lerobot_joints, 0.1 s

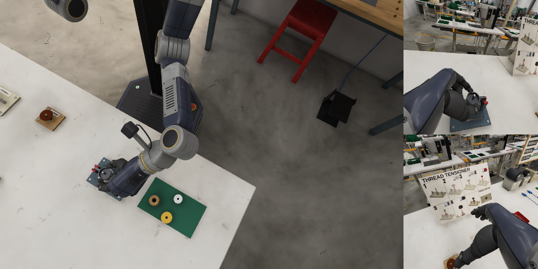R joints -4 7 21 143 1 -103 50, 395 -255 279, 44 40 -80, 59 -80 -7, 96, tips 15 -12 123, 21 106 124, 4 106 125, -13 107 122, -28 104 102. L joints -27 18 52 84 40 -77 -15, 524 121 101, -3 -72 -69, -100 4 0, 15, tips 15 -26 124, 15 -67 125, 7 -45 63, -10 -42 56, -22 -42 51. Torso joints 657. Base. Camera 571 343 724, -36 -3 -93, -33 94 9
{"right_j1.pos": -4.3, "right_j2.pos": 7.4, "right_j3.pos": 21.4, "right_j4.pos": 142.8, "right_j5.pos": 1.0, "right_j6.pos": -103.1, "right_j7.pos": 49.9, "right_grip.pos": 100, "right_thumb_x.pos": 14.9, "right_thumb_y.pos": -12.0, "right_thumb_z.pos": 123.1, "right_index_x.pos": 21.1, "right_index_y.pos": 105.6, "right_index_z.pos": 124.2, "right_middle_x.pos": 3.9, "right_middle_y.pos": 106.3, "right_middle_z.pos": 125.3, "right_ring_x.pos": -12.6, "right_ring_y.pos": 106.7, "right_ring_z.pos": 121.6, "right_little_x.pos": -28.2, "right_little_y.pos": 104.3, "right_little_z.pos": 102.2, "left_j1.pos": -27.0, "left_j2.pos": 18.3, "left_j3.pos": 51.5, "left_j4.pos": 83.7, "left_j5.pos": 39.7, "left_j6.pos": -76.8, "left_j7.pos": -14.7, "left_grip.pos": 16, "left_thumb_x.pos": 14.7, "left_thumb_y.pos": -25.6, "left_thumb_z.pos": 124.1, "left_index_x.pos": 14.6, "left_index_y.pos": -67.2, "left_index_z.pos": 125.4, "left_middle_x.pos": 6.6, "left_middle_y.pos": -44.7, "left_middle_z.pos": 62.8, "left_ring_x.pos": -10.4, "left_ring_y.pos": -42.2, "left_ring_z.pos": 56.1, "left_little_x.pos": -21.8, "left_little_y.pos": -41.7, "left_little_z.pos": 51.3, "t1.pos": 656.6, "forward.pos": 0.0, "left.pos": 0.0, "turn_left.pos": 0.0}

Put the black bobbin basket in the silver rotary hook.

{"right_j1.pos": -4.3, "right_j2.pos": 7.3, "right_j3.pos": 21.4, "right_j4.pos": 142.9, "right_j5.pos": 1.1, "right_j6.pos": -103.1, "right_j7.pos": 49.9, "right_grip.pos": 100, "right_thumb_x.pos": 14.9, "right_thumb_y.pos": -12.0, "right_thumb_z.pos": 123.1, "right_index_x.pos": 21.1, "right_index_y.pos": 105.6, "right_index_z.pos": 124.3, "right_middle_x.pos": 3.9, "right_middle_y.pos": 106.3, "right_middle_z.pos": 125.3, "right_ring_x.pos": -12.6, "right_ring_y.pos": 106.7, "right_ring_z.pos": 121.6, "right_little_x.pos": -28.2, "right_little_y.pos": 104.3, "right_little_z.pos": 102.2, "left_j1.pos": -26.4, "left_j2.pos": 18.8, "left_j3.pos": 51.0, "left_j4.pos": 81.6, "left_j5.pos": 40.0, "left_j6.pos": -77.2, "left_j7.pos": -16.9, "left_grip.pos": 0, "left_thumb_x.pos": 15.9, "left_thumb_y.pos": -39.1, "left_thumb_z.pos": 120.9, "left_index_x.pos": 17.2, "left_index_y.pos": -53.6, "left_index_z.pos": 122.2, "left_middle_x.pos": 6.6, "left_middle_y.pos": -44.7, "left_middle_z.pos": 62.7, "left_ring_x.pos": -10.6, "left_ring_y.pos": -42.5, "left_ring_z.pos": 55.8, "left_little_x.pos": -21.3, "left_little_y.pos": -41.5, "left_little_z.pos": 51.5, "t1.pos": 656.6, "forward.pos": 0.0, "left.pos": -0.2, "turn_left.pos": 0.0}
